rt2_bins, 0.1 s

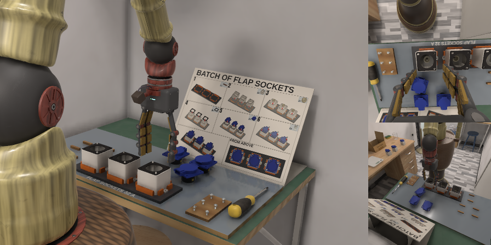R 557 155 114, 0 -1 -100, 0 100 -1, 76. Camera -309 -507 559, 79 53 -31, 57 -82 5

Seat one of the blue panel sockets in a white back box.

0 144 134 126 128 128 128 102
